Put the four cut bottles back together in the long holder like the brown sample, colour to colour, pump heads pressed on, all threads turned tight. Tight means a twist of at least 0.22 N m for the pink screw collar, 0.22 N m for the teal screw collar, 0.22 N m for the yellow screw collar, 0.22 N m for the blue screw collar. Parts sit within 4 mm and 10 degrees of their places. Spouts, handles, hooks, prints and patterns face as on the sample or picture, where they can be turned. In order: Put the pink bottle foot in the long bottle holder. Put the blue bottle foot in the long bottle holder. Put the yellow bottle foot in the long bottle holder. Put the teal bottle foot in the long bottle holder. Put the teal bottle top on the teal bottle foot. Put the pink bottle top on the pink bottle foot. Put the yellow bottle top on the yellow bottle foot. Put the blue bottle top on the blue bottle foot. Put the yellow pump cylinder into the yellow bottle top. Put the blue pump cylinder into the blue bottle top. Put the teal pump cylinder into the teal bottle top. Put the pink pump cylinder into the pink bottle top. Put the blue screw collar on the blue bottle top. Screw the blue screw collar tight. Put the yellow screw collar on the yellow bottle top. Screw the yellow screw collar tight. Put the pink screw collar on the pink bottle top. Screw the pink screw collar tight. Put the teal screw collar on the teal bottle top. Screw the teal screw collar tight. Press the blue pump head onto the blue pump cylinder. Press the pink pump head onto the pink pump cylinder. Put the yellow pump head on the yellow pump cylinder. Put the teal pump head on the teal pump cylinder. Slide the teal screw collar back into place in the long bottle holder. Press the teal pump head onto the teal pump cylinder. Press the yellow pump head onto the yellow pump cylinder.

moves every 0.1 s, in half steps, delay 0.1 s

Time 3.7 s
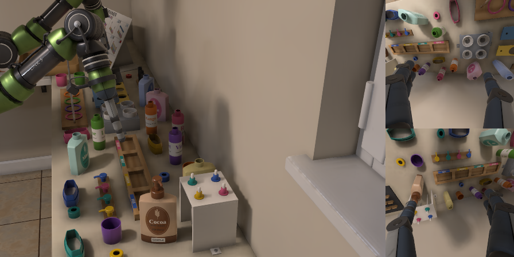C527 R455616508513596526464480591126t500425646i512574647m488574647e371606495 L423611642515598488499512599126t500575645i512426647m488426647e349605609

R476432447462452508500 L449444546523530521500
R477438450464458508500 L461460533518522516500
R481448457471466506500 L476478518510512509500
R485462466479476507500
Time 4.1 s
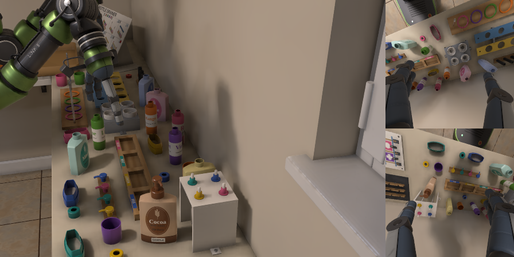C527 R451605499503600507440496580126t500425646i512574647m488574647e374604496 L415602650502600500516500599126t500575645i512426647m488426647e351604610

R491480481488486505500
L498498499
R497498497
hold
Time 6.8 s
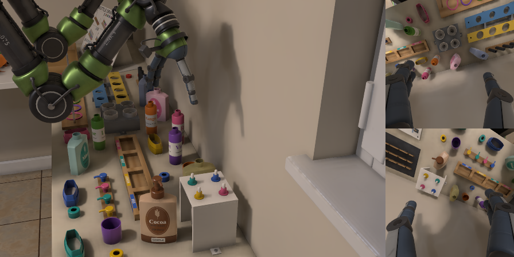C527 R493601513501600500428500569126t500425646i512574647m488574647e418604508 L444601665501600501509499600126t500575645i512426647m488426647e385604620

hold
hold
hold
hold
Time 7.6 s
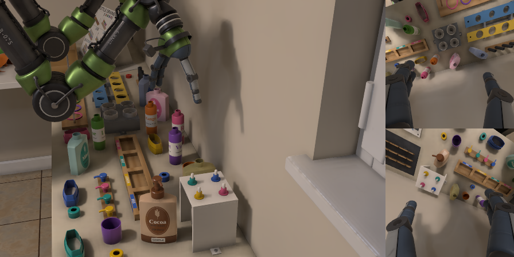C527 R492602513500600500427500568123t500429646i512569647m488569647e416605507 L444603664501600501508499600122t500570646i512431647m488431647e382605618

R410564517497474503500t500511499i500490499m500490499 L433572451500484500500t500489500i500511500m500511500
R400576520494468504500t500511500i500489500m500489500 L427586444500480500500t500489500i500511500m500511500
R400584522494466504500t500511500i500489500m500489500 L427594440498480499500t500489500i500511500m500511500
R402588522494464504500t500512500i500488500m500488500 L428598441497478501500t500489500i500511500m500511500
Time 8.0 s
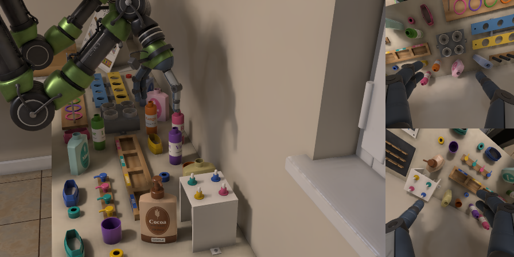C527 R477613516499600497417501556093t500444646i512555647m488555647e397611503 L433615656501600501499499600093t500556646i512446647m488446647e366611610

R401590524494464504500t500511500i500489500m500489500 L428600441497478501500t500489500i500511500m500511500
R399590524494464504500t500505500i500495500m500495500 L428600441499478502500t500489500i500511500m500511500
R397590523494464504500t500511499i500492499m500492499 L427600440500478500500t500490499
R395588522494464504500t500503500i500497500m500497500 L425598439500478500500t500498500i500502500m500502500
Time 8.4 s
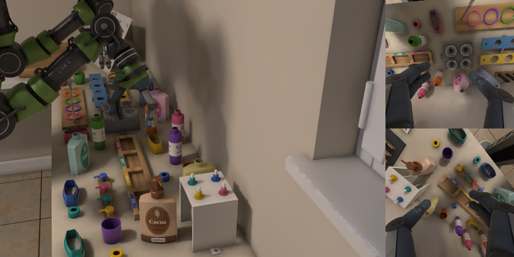C527 R463627520498600493408501540072t500455646i512544647m488544647e380613497 L423630647500600500487500599070t500544646i512457647m488457647e352613604

R397588523494464504500t500507500i500494500m500494500 L425598439498478499500t500491499i500508499m500508499
R397588523492464503500t500500501i500498500m500498500 L426600442497478501500t500501500i500501500m500501500
R399590524493464502500t500499500i500499500m500499500 L428600442497478501500
R399590524493464502500t500498500 L430602441498478499500t500504500
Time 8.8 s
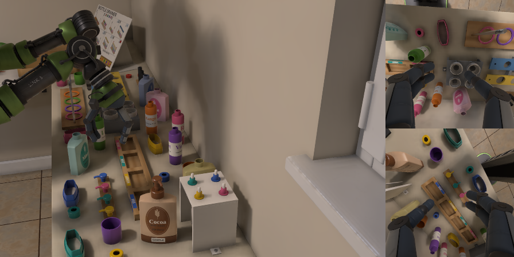C527 R445642524497599488402500519060t500461646i512539647m488539647e364610484 L410647637500600500474500597056t500536645i512464646m488464646e333611599

R399590524495464502500 L431602444498480499500
R399590524493464502500 L438602449498480499500
R401590524493464502500 L451598460500482500500
R410592523493466502500 L476584478500488500500
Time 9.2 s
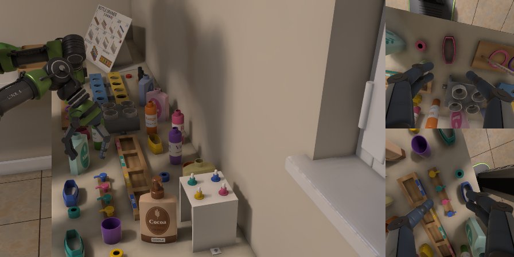C527 R428658528500599483400500498062t500460646i512539646m488539646e360605468 L398665627500600499463501593062t500540645i512462647m488462647e320607598

R425590523495470502500 L498568495
R452580520497480501500 L509540504498498499500
R474566518 L507520503
R491542512
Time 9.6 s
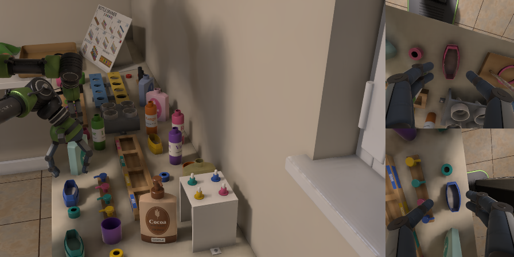C527 R414675532504598479402499479062t500460646i512539647m488539647e370604460 L396678625501600499458501591062t500540645i512462647m488462647e319607599

hold
hold
hold
hold
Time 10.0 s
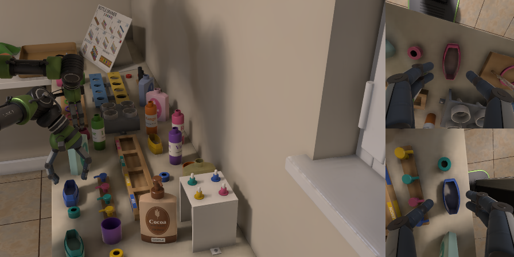C527 R413678533503598479402499478062t500460646i512539647m488539647e370605461 L396678625501600499458502591062t500540645i512462647m488462647e319607599

L497512501t500496500i500504500m500504500
L492526503t500495500
L492542503
L495548502t500483497i500513498m500513498
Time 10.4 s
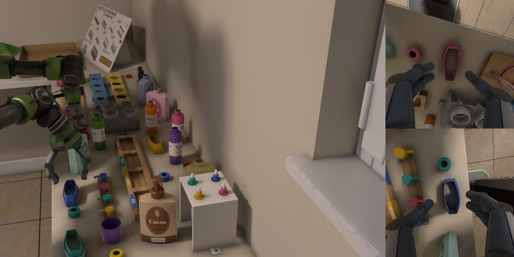C527 R413678533503598480402499479062t500460646i512539646m488539647e370605461 L396681625501600499458502591055t500537645i512464647m488464647e319607599

L497544501t500494499i500505499m500505499
L498534499t500503501i500498500m500498500
L500520500
hold
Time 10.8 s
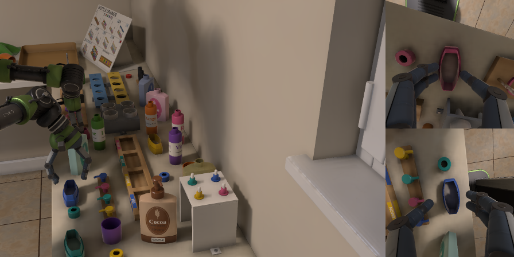C527 R413678533503598480402499479062t500460646i512539647m488539647e370605461 L395688625501600499458502591046t500532645i512469646m488469646e321608599

Lt500502500
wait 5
L500500500
hold
hold
Lt500495500i500505500m500505500
hold
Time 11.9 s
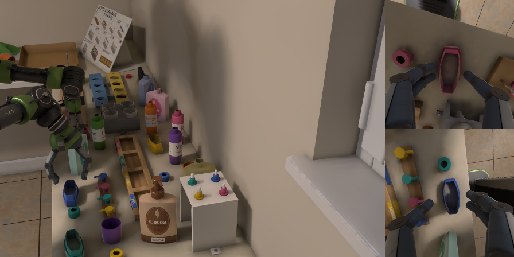C527 R413678533503598480402499479062t500460646i512539647m488539647e370605461 L395689625501600499458502591052t500535646i512466647m488466647e321608599

Lt500495500i500505500m500505500
Lt500495500i500505500m500505500
Lt500495500i500505500m500505500
Lt500495500i500505500m500505500
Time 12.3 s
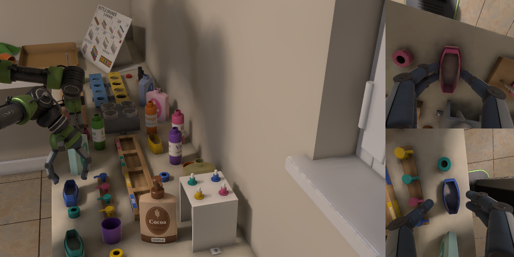C527 R413678533503598480402499479062t500460646i512539647m488539647e370605461 L395689625501600499458502591038t500528646i512473647m488473647e321608599

Lt500499500i500501500m500505500
Lt500496499i500503499m500502499
Lt500494498i500504499m500503499
hold
Lt500494498i500505499m500505499
Lt500493499i500506499m500506499
Li500507499
Lt500492498i500507498m500507498
Lt500490497i500508498m500508498
hold
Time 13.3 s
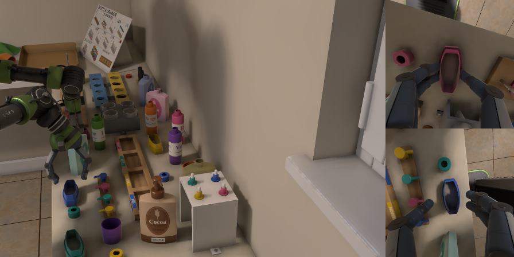C527 R413678533503598480402499479062t500460646i512539647m488539647e370605461 L395689625501600498458502591033t500525645i512475646m488475646e321608599

L500492500500502500500
L500476500
L500448500502514501500
L500418500502534501500
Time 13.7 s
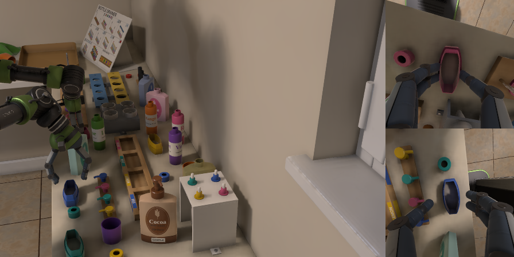C527 R413678533503598479402499479062t500460646i512539647m488539647e370605461 L395687626501600498458502591032t500525645i512475646m488475646e320608599

L504392500500552500500
L513374499500566500500
L535374498500572500500
L563384496500574500500
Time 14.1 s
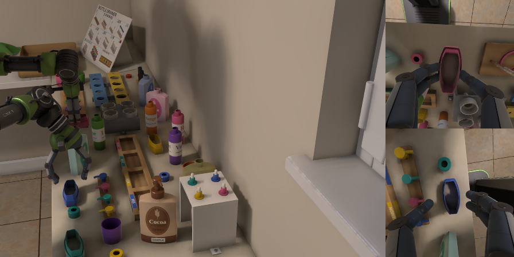C527 R413678533503598479402499479062t500460646i512539647m488539647e370605461 L397668625500600499488501599032t500525645i512475646m488475646e314605599

L594410495500574500500
L620442494500574500500
L634472491500576500500
L641492490500576500500
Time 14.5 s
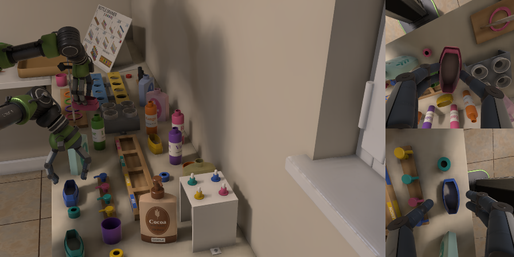C527 R413678533503598480402499479062t500460646i512539646m488539646e370605461 L410655625499600499526502597032t500525645i512475646m488475646e321608600

L638504480501574498500
L633510465501574498500
L609532450499574497500
L576562441499576497500
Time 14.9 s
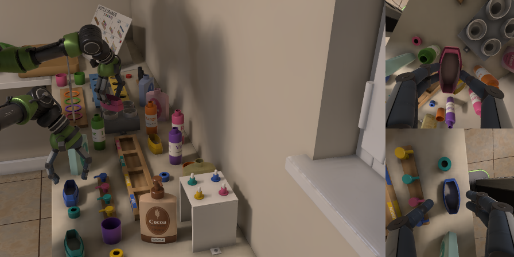C527 R414678533503598479402499479062t500460646i512539646m488539646e370605461 L437655621498600500569501572032t500525645i512475646m488475646e342612602

L541594447498572499500
L518612460498568499500
L506610472499554497500
R497500501 L502594479499534497500
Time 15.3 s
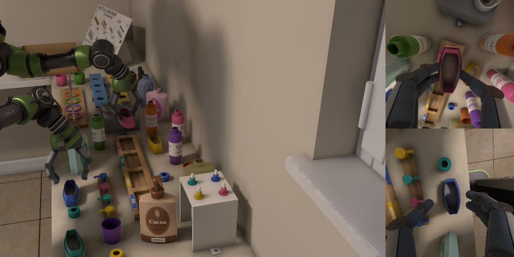C527 R414678533503598480402499479062t500460646i512539647m488539647e370605461 L445670612498600500593502537032t500525645i512475646m488475646e344612603

L500566483
hold
L498512495
hold
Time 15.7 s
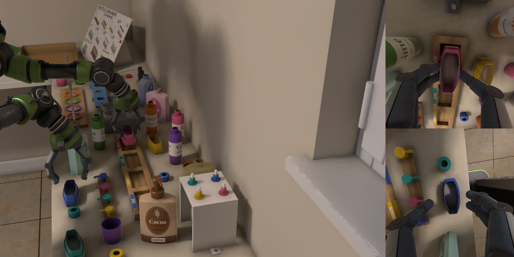C527 R414678534503598479402499479062t500460646i512539646m488539646e370605461 L446680610499600500596501527032t500525645i512475646m488475646e344612603

hold
hold
hold
R496512500t500504500i500496500m500496500 L498506499499500502500
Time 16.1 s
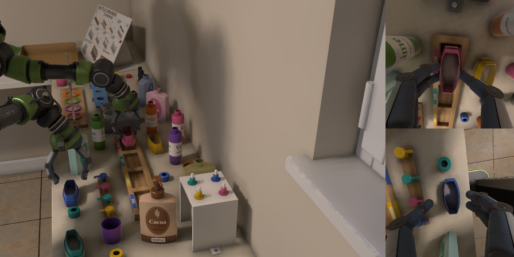C527 R413678533503598480402499479062t500460646i512539647m488539647e370605461 L445681610499600500596501527032t500525645i512475646m488475646e344612603

R493526502500498500500t500505500 L496514499501500503500
R493542502t500501500i500499500m500499500 L496520499500500504500
R493548502t500511498i500492499m500492499 L496522499
R496546500t500501500i500499500m500499500 L498522499
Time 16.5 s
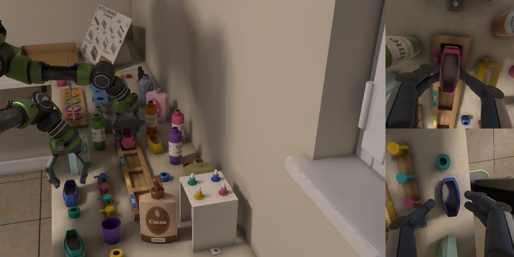C527 R413683534503598479403499478056t500463646i512536647m488536647e371605461 L445683609497600500596503527032t500525645i512475646m488475646e345612603

R496536499t500511498i500492499m500492499 L498524499
R498520499t500497500i500502500m500502500 L498522499
L498518499i500509498m500509498
R500502500 L499514497
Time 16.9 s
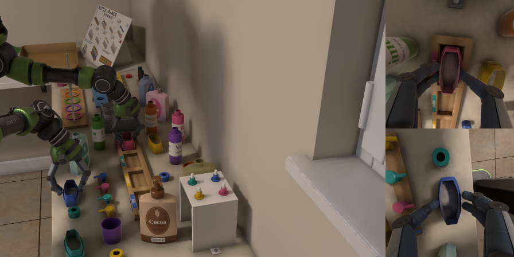C527 R412689534503598479403499478046t500469645i512531646m488531646e371606463 L445687610497600500596503527032t500525645i512475646m488475646e346612603

hold
hold
L498506499
hold
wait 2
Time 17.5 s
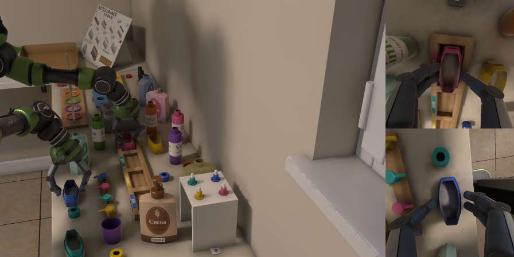C527 R412689534503598480403499478052t500465645i512534646m488534646e371606463 L445687609496600500596503527032t500525645i512475646m488476646e346612603

hold
R499500502
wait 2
Rt500504501i500496501m500496501 Lt500495499i500504499m500505499
Lt500501500i500501500m500501500
Rt500505500i500495500m500495500 Lt500502500i500499500m500498500
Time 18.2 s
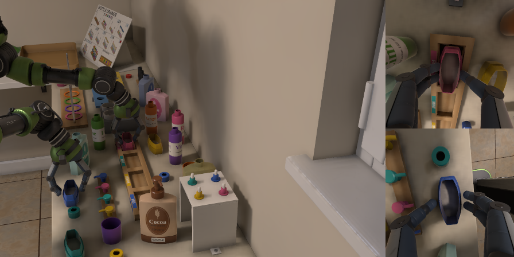C527 R412689534503598480403499478048t500467646i512532647m488532647e371606463 L445687609497600500596503527033t500525645i512475646m488475646e346612603

Rt500505500i500495500m500495500 Lt500503500i500497500m500497500
Rt500506500i500495500m500495500 Lt500504500i500496500m500496500
Rt500501500i500495500m500499500 Lt500508500i500492500m500492500
Rt500499500i500495500 Lt500514500i500486500m500486500
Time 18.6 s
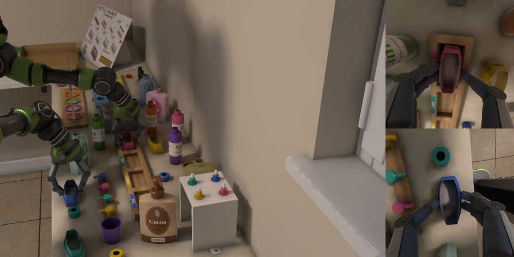C527 R413689534503598480403499478039t500472646i512526647m488529647e371606463 L445688609497600500596503527043t500530645i512470646m488470646e346613603

Rt500501500i500499500 Lt500512500m500489500
Rt500507498i500498499m500496499 Lt500506500i500494500m500494500
Rt500509498i500497499m500495499 Li500499500m500499500
R500500500i500496499 L498494499
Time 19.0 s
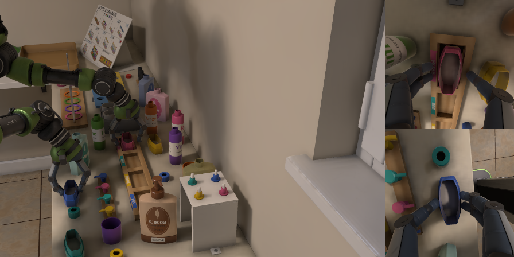C527 R413689534503598480403499478038t500472645i512526647m488529647e371606463 L445688609497600500596503527063t500541645i512460646m488461646e346613603

Rt500505499m500494499 L498484499
L502472501
R498500499 L506460500502498501500
L525454503506498502500
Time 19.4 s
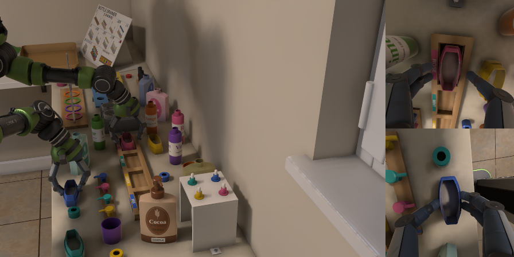C527 R413689534503598480403499478036t500474645i512526647m488528647e371606463 L445685609497600500596503527063t500541645i512461646m488461646e346612603

L552450503512496502500
R500492500 L579450507518494503500
R500478500t500506499i500494499m500493499 L596450507522490504500
R510458497 L599460505524490505500
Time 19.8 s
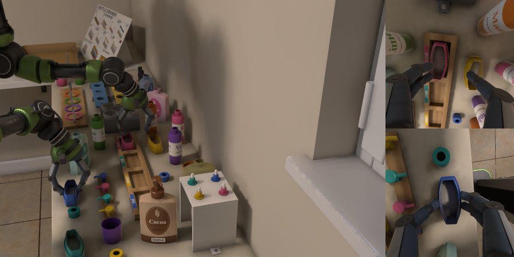C527 R413689534504598480403499478036t500474645i512525647m488528647e371606463 L454677610495600507595503530063t500541645i512461646m488461646e352613603

R521436495t500508498i500493498m500492498 L589478502521492506500
R547426490500498500500t500510497m500492498 L565504497516494504500
R576430486 L537524493
R601446481498496499500t500511497i500492498m500491498 L514530492
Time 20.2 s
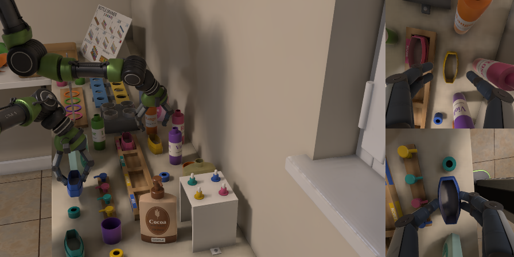C527 R418678533503598480403498477035t500474645i512524646m488527647e368605462 L469674611491598518594502535063t500541645i512461646m488461646e370610601

R619464479
R628480478499496497500
R633492478i500490497
R633500476501496498500
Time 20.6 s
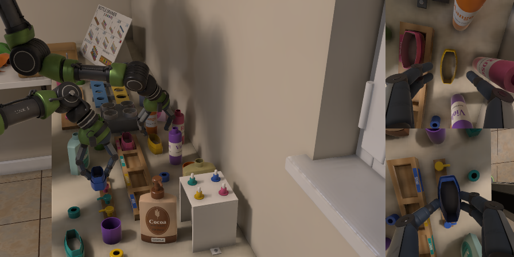C527 R438672529503598479403498475033t500475645i512525647m488525646e360607473 L470678610492598519594501535063t500541645i512461646m488461646e373610601

R633504476 L498500499
R626510479
R613518483499498497500
R585530492
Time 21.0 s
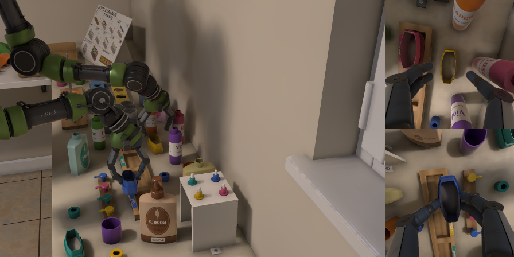C527 R463674525504598480403498474033t500475645i512525647m488525646e369612490 L470678610492598519594501535063t500541645i512461646m488461646e373610601

R547542501
R517540506
R500526506501498498500
hold
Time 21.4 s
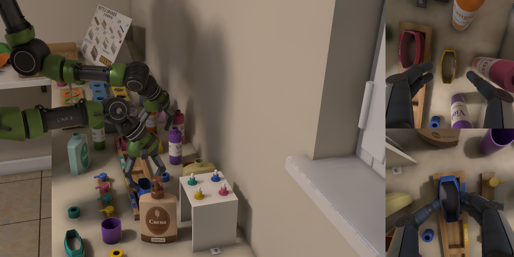C527 R470680525504598479404498474033t500475645i512525647m488525646e374612493 L470678610492598519594501535063t500541645i512461646m488461646e373610601

hold
R497498501
hold
hold
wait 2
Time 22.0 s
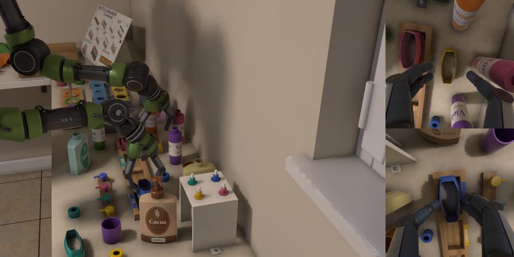C527 R469681526505598480404499473033t500475645i512525647m488525646e374612493 L470678610492598519594501535063t500541645i512461646m488461646e373610601

hold
R496502500503502503500 L496512500t500495500i500505500m500505500
R496506500506502507500 L495528502
R497510501508502507500 L495544502502500501500t500499500i500500501m500500501
R498514499508502507500 L497548501t500496500i500503500m500503500
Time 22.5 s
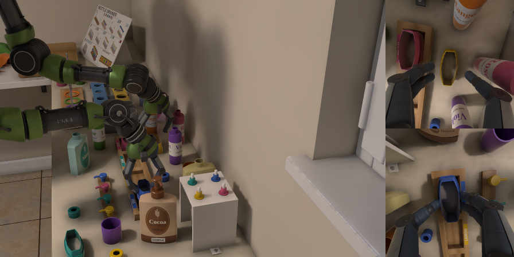C527 R469682526502598482404497473033t500475645i512525647m488525646e374612494 L470682610491598519594501535056t500537645i512464647m488464647e374609601

R498518499507502505500 L498544499t500498500i500502500m500502500
R498522499 L498534499t500496500i500504499m500504499
R498522499 L498520499t500500501i500501500m500501500
R497520501
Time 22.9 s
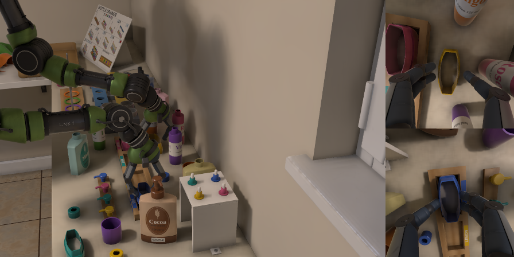C527 R469685526499599485403496474033t500475645i512525647m488525646e375612494 L470688610491598519594502535051t500534645i512466646m488467646e376609601

Lt500501500
R498506499
hold
hold
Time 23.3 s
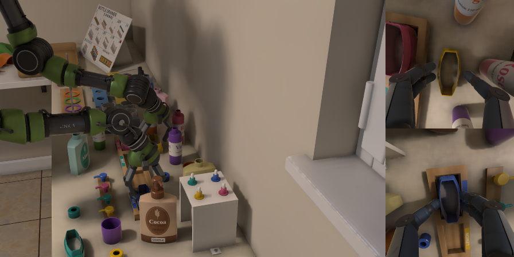C527 R469687526499599485403496474033t500475645i512524647m488525646e375612494 L470689610491598519594501535052t500535645i512466646m488466647e376609601

hold
R497500501t500507499i500492498m500495499 Lt500496500i500504500m500504500
Rt500502500i500497500m500498500 Lt500495500i500505500m500505500
Rt500499500i500501500m500501500 Li500505500m500505500
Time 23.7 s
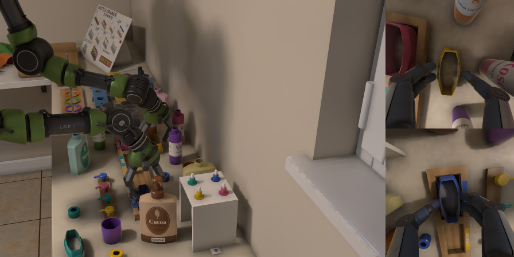C527 R469687526499599485403496474033t500474645i512525647m488525646e375612494 L470689610491598519594501535047t500532645i512469647m488469647e376609601

Rt500498500i500502500m500502500 Lt500495500i500505500m500505500
Rt500497500i500503500m500504500 Lt500495500i500505500m500505500
R498500499t500496500i500504500m500505500 Lt500495500i500505500m500505500
Rt500491500i500508500m500508500 Lt500501500i500505500m500501500
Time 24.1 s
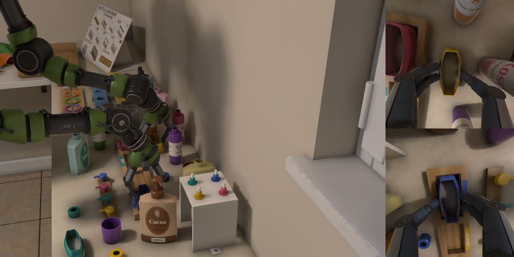C527 R469687526500599485403496474039t500472645i512527647m488528646e375612494 L470689610491598519594501535037t500528645i512474647m488473647e376609601

Rt500492500 Lt500501500i500505500
Rt500495500 Lt500498500i500501500m500502500
Lt500492498i500502499m500505499
Lt500488497i500505498m500508498
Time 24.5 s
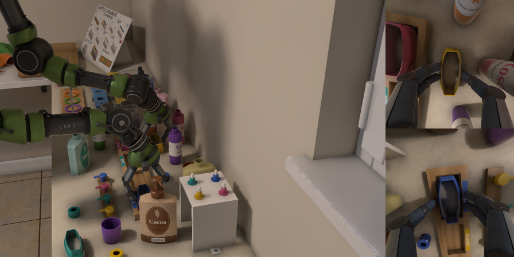C527 R469687526500599485403496474053t500464645i512534647m488534646e375612494 L470689610491598519594501535035t500527645i512476647m488474647e376609601

Lt500488497i500507498m500509498
Li500508498
R498488499 Li500509498
R498476499
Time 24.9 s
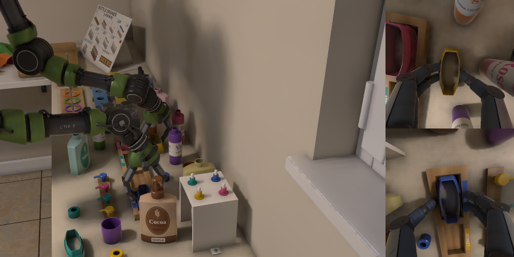C527 R469687526500599485403496474053t500464645i512534647m488535646e375612494 L470689610491598519594501535033t500525645i512476647m488475646e376609601

R501456496500502500500 Lm500508498
R504440489502504501500
R512420475506512500500
R519404462511522500500 L497498501
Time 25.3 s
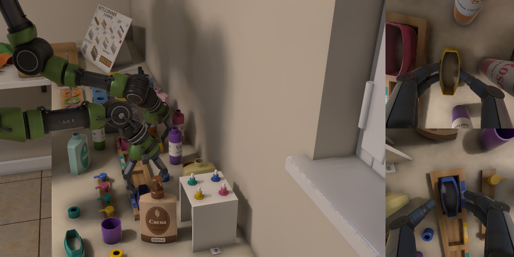C527 R469680525499599486403496476053t500464645i512534647m488535646e374612494 L470689610491598519594501535032t500525645i512476647m488476646e376609601

R524392454513528499500 L498486499
R526386448513532499500 L497466497
R528384444513532499500 L496438481501502498500
R528384444514532497500 L492418460501504498500
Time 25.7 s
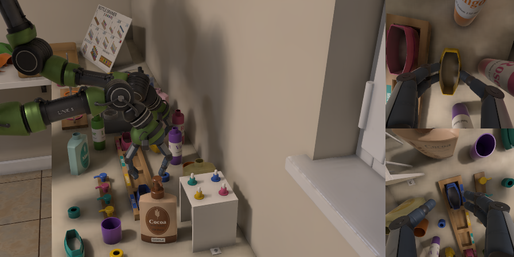C527 R474662517498600494400498491054t500464645i512534647m488535646e374612495 L470685610491598519594501535032t500525645i512476647m488476646e375609601

R525390445514530497500 L485418428500504500500
R522400448512528496500 L480426400500506500500
R521420457507522498500 L476446377
R518442464505514498500 L475462369500504500500
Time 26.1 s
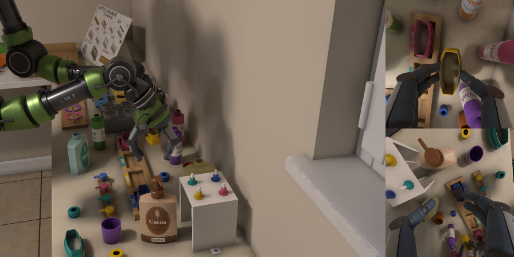C527 R479642507500600503401500510054t500464645i512534647m488535646e380613497 L467671595493598520595500532032t500525645i512476647m488476646e371610598

R510468478503508499500 L473476363499504502500
L475482362499506502500
L474488362
L474496366498504499500
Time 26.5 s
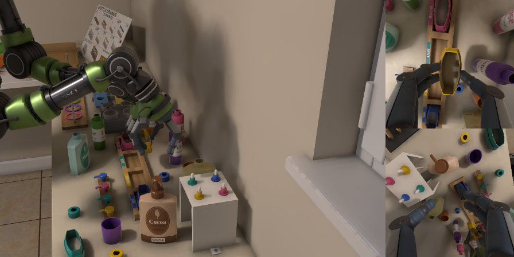C527 R481638504501600504401500514054t500464645i512534647m488535646e382613497 L463668571493598520596501530032t500525645i512476647m488476646e372609592

R497498501 L478526389498504499500
L486554418
L494570453
L499564474
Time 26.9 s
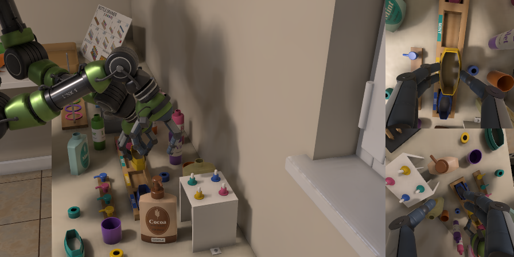C527 R481638504501600504401500514054t500464645i512534647m488535646e382613497 L461675555493598520596501528032t500525645i512476647m488476646e376607586

L500542489498502499500i500510497m500506499
hold
hold
hold
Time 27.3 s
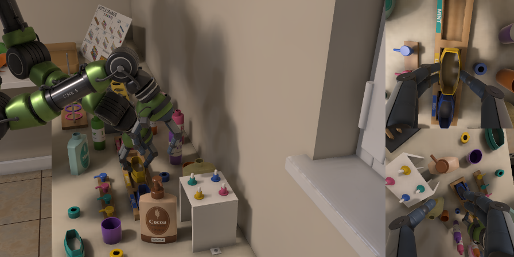C527 R481638504501600504401500514054t500464645i512534647m488535646e382613497 L461680553493598520596501527032t500525645i512476647m488476646e377606584

hold
hold
hold
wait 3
L497506501499500504500
